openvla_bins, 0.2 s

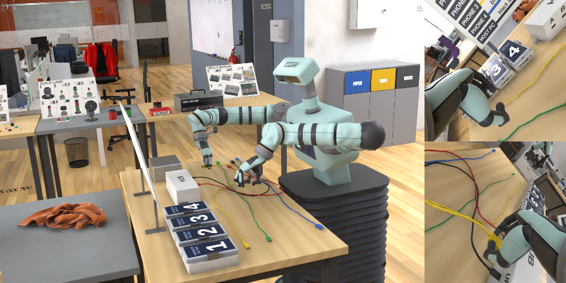R -19 108 1824, 2 91 41, 26 39 -88, 5, tips 15 27 90, 15 51 92, 5 38 53. L 121 153 1476, 5 96 28, 96 -13 25, 15, tips 14 -20 90, 14 -58 92, 5 -37 62. Base. Camera 696, -5 -96 -28

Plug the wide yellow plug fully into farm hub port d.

133 150 124 129 120 126 0 128 128 128 128 128 128 128 128 128 128 128 128 128 128 128 47 128 128 128 128 128 128 128 128 128 128 128 128
